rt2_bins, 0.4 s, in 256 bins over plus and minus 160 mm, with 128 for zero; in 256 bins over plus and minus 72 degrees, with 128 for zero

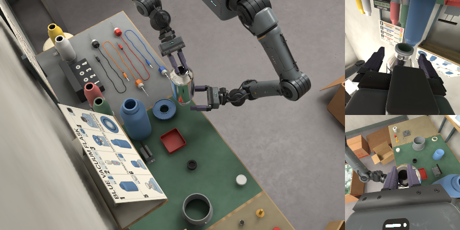R 341 191 397, 9 81 -58, 99 -10 2, 27. L 310 209 152, 86 -51 9, 51 86 3, 94. Camera 747 974 1627, -19 -44 -88, -84 53 -9

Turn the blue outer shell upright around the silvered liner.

0 149 125 167 128 128 113 212 127 136 129 134 140 141 0
